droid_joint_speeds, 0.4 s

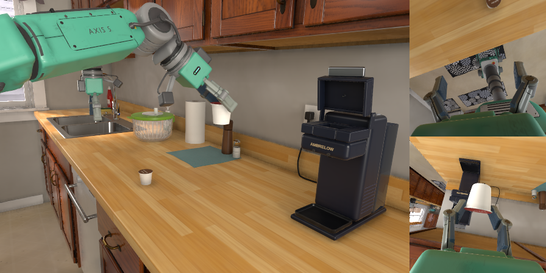R joints 140 46 59 80 -85 -59 33, 677 -403 326, 77 -1 -64, 1 100 0, 46. L joints 158 0 33 87 -12 -75 34, 462 84 232, 0 0 -100, 0 -100 0, 116. Torso joints 238. Base. Camera 353 -941 398, 45 86 -23, 89 -46 2

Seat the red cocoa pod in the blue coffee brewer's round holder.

[-0.02, 0.02, 0.00, -0.02, 0.01, 0.02, -0.04, 0.62, -0.03, -0.04, 0.01, -0.05, 0.01, -0.02, 0.01, 0.00, 0.000, 0.056, -0.078, 0.059]
